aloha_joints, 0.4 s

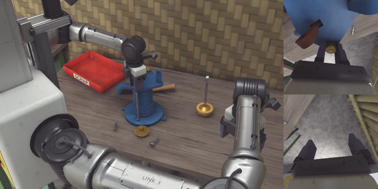R joints 103 71 -93 109 97 -97 39, 461 -401 357, 0 0 -100, 0 -100 0, 94. L joints 82 39 -90 105 83 -87 59, 509 160 215, 1 0 -100, -13 -99 0, 28. Torso joints 314. Base. Camera -156 -812 1083, 46 64 -62, 80 -60 -4
[1.436, 0.678, -1.573, 1.830, 1.442, -1.513, 1.027, 0.30, 1.801, 1.234, -1.628, 1.902, 1.694, -1.698, 0.673, 1.00, 0.314, 0.000, 0.000, 0.000]

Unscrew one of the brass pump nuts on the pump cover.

[1.410, 0.676, -1.539, 1.826, 1.429, -1.539, 1.970, 0.20, 1.800, 1.234, -1.629, 1.902, 1.693, -1.697, 0.673, 1.00, 0.315, 0.000, 0.000, 0.000]
